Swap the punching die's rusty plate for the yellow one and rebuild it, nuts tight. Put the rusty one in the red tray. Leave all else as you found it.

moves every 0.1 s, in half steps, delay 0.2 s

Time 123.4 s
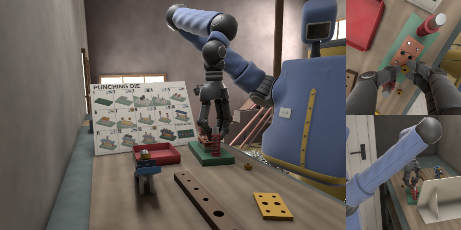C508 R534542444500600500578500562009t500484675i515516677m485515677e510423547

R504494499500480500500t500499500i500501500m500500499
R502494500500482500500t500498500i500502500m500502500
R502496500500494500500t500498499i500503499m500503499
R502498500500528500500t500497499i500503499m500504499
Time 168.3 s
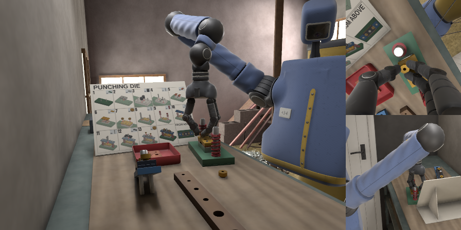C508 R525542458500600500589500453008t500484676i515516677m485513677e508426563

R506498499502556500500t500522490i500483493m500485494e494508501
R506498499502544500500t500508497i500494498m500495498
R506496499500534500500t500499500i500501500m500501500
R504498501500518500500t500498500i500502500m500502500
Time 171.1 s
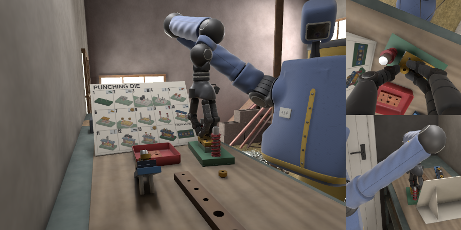C508 R525542459500600500553500415011t500482676i515516677m485515678e507428563

R501496498500456500500t500496500i500505500m500506500e505494505
R501498498500424500500t500495499i500505500
R501498498500406500500t500496500i500503501e507492502
R501498498500400500500t500498500i500502501m500502500
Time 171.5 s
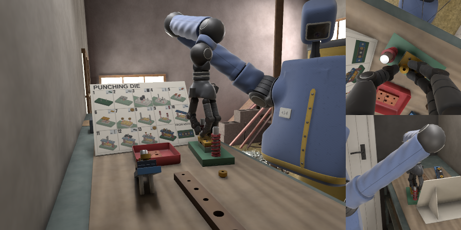C508 R525542458500600500566500425020t500478676i515521677m485520678e507428563

R501498496500400500500e508488500
R501498496499400502500t500502500i500498500m500498500
R503498495499400502500t500504500i500495500m500496500e508488500
R503498497500404500500
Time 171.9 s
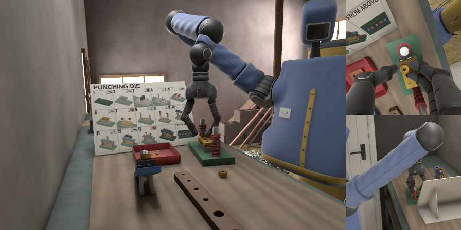C508 R525542458500600500599500488025t500475676i515523678m485523678e509425563

R503498497500434500500t500504500i500495500m500496500
R502500500t500504500i500499500m500496500
R502500500500516500500t500504500m500496500e499504504
R502498500500548500500t500501500i500497499m500499500
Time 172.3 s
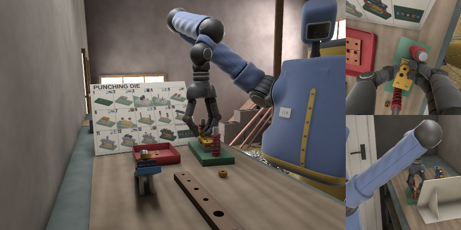C508 R525542457500600500590500543017t500480676i515520678m485519678e511423562

R502498501500574500500t500509496i500490497m500493497
R503498503500590500500t500517492i500484494m500487494e487514505
R502498501502598500500t500523489i500481492m500483492
R504498501502600500500t500524488i500480491m500482492e490512502
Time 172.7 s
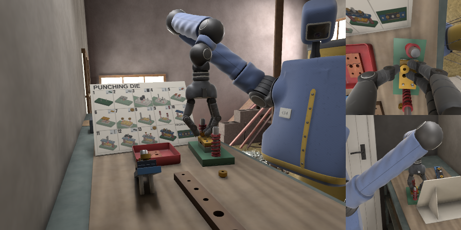C508 R525542458500600500600500505013t500482676i515518678m485516677e510425563

R505496503500600500500t500525487i500479491m500482492
R505496503500598500500t500526487i500478491m500482493e491514506
R506496501500578500500
R506496499500542500500t500526487
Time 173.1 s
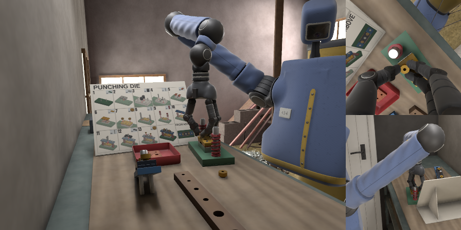C508 R525542458500600500578500437009t500483675i515516677m485514676e508427563

Rm500482492
Rt500525487i500479491m500483492
hold
R504496499500504500500t500514494i500488496m500491496
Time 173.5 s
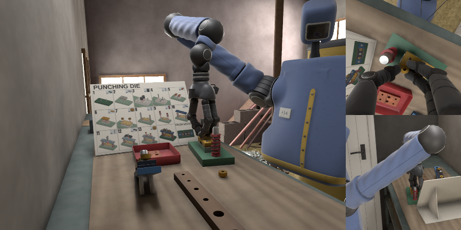C508 R525542459500600500558500418009t500483675i515516677m485514677e507428563

R506496499500514500500t500501500i500499500m500499500
R506496499500518500500t500499500i500501500m500501500
R504494499t500498500i500503500m500502500
R504494499500486500500t500498499i500504499m500503499
R502496500500450502500t500498500m500504500e506492501
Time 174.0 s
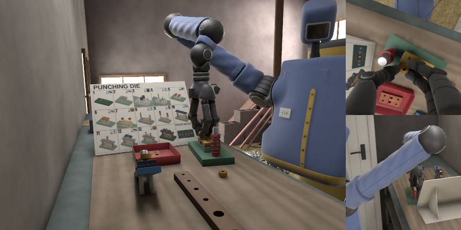C508 R525542458500600500551500414013t500481676i515517678m485515677e507429563

R501496498500420502500t500498499i500503500
R501496498500404500500t500499500m500503501e508488500
R501498496500400500500t500498501i500502501m500504501
R501498496500400502500t500498501e508490498
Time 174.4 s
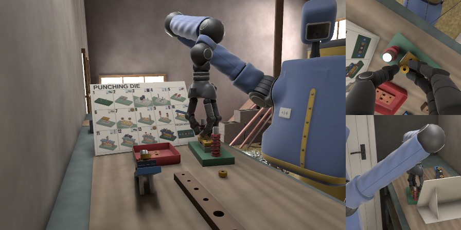C508 R525542458500600500575500433019t500478676i515521677m485519677e508427563

R501500498500400502500t500502501i500497500m500497501
R503498497500400500500t500504500i500495500e510488500
R503498497500408500500
R503498497500442500500t500505500i500495500m500495500
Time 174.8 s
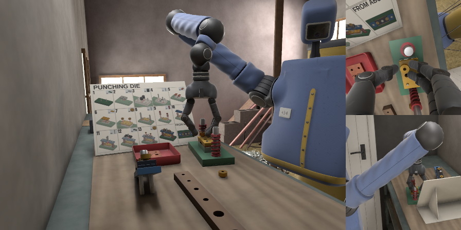C508 R525542458500600500600500500022t500477676i515522678m485522678e510425562

R501500498500482500500t500500501i500499500m500499500
R502500500500522500500t500510496i500491497m500492497
R502500501500554500500t500520490i500483493m500484493e493510506
R502500501500578500500t500524487i500480491m500480491
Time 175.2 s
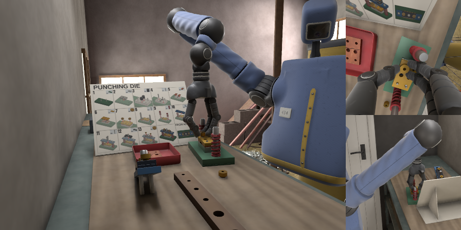C508 R525542457500600500591499542015t500481677i515519679m485517679e511423562

R502498501500594502500t500522489m500484493e489514505
R503496503500600502500t500524489i500480492m500484494
R505496503500600500500t500525488i500478491m500483493e491512506
R504496501500598500500
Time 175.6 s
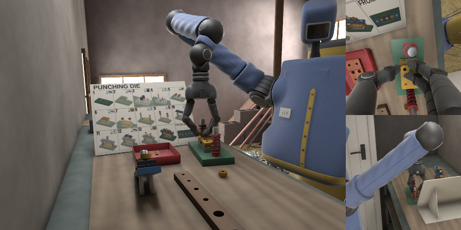C508 R524542458500600500600500492010t500483675i515517677m485513677e509425562

R506496501500596500500t500524489i500480492m500484493
R506496501500578500500t500512495i500490496m500492497e491512504
R506496501500552500500t500500499i500501500m500501500
R506496499500528500500t500499500i500502500m500502500
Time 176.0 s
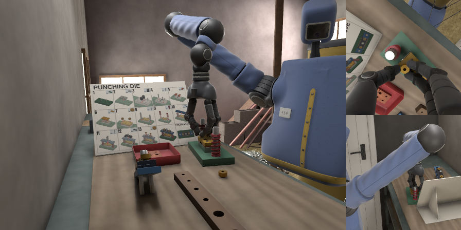C508 R525542458500600500570500429010t500483675i515517677m485513677e507428563

R504496499t500498500i500503500m500503500
R502494500500478500500t500498500i500504500m500504500
R502496500500440500500t500497500i500504500e506494501
R501496498500414500500i500502500m500503500
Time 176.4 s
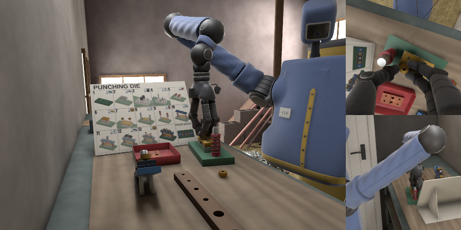C508 R525542459500600500549500413015t500480676i515519677m485515677e507428563

R501498496500404500500t500499500i500501500m500502500e508490500
R501498496500400500500m500504500
R501498498500400502500t500499500i500501500
R503498497500400502500t500504501i500496501m500497501e508490498
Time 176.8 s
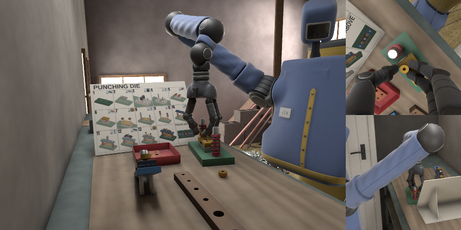C508 R525542458500600500587500451021t500477676i515522678m485519677e508426563

R503498495500400500500m500497501
R503498495500412500500m500496500e508490500
R501500498498450500500t500502500i500498500
R502500500498490500500t500509496i500492497m500493497
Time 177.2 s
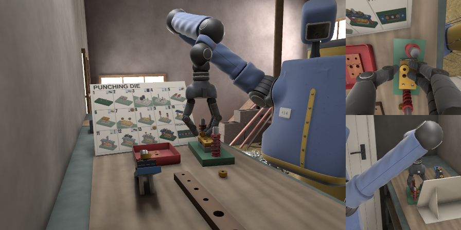C508 R525542458500600500598500522018t500479677i515520678m485519678e510424562

R502498501500530500500t500519492i500485494m500486495
R502498501500560500500t500517492e492508502
R502498501500582500500t500517492i500486494m500487495
R504496501500594500500t500519491i500484494m500487495e488514503
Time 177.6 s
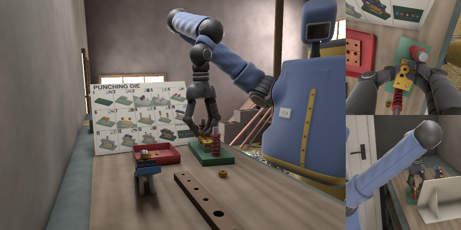C508 R525542458500600500594500535011t500483676i515517678m485516677e511424562

R504496501502600500500t500521490i500483493m500485494
R504496501502600500500t500520490m500486494e490514502
R506496501500598500500i500484493
R506496501500594500500t500517492i500487494m500488495e491512504
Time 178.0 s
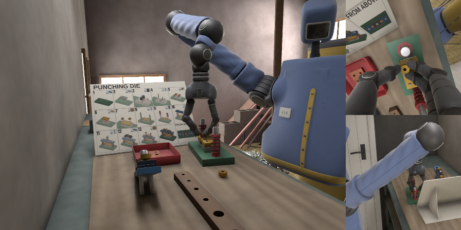C508 R524542458500600500596500470009t500484676i515516677m485514677e508426563

R506496501500574500500t500507497i500495498m500495498
R506496499500548500500t500499500i500501500m500501500
R504496499500522500500t500499500i500502500m500502500
R504494499t500498500i500504500m500503500
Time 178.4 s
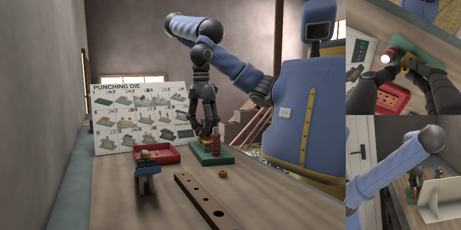C508 R525542459500600500558500419010t500483676i515516677m485514677e507428563

R504494499500472500500t500497500i500504500m500504500
R501496498500434500500t500495500i500505501m500506501e506494501
R499498496500410500500t500495500m500507501
R501498496500402500500t500497500m500504501e510490500
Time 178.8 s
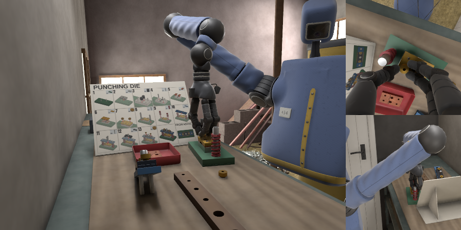C508 R525542459500600500556500417016t500479676i515520677m485517677e507428563

R501498498500400502500i500502500
R501498498500400502500m500501500e510488500
R503498497500400500500t500504500i500495500m500496500
R503498495500400500500i500495500e508490498
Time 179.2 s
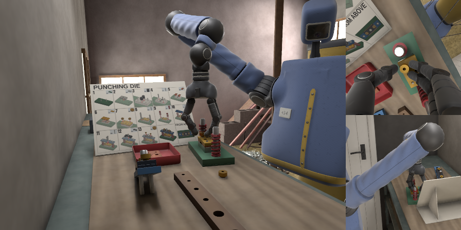C508 R525542458500600500596500472025t500475676i515523678m485523678e509426563

R503498497498420500500t500504500i500495500m500496500
R503500497499458502500t500504500i500494500m500496500
R502500500500500502500t500504500i500499499m500496500
R502498500500536500500t500504500m500496500
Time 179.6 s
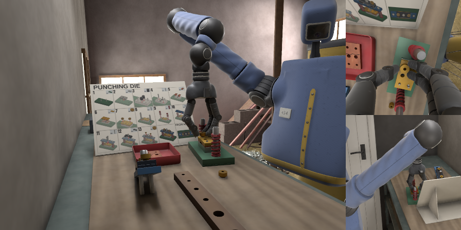C508 R525542457500600500592500538018t500479676i515520678m485520678e511423562

R502498500500564500500t500504498i500495498m500497499e491510506
R502498501500584500500t500511495i500488496m500492496
R503498503502596500500t500518492i500482494m500486494e489512505
R503498503500600500500t500521490i500481493m500484493
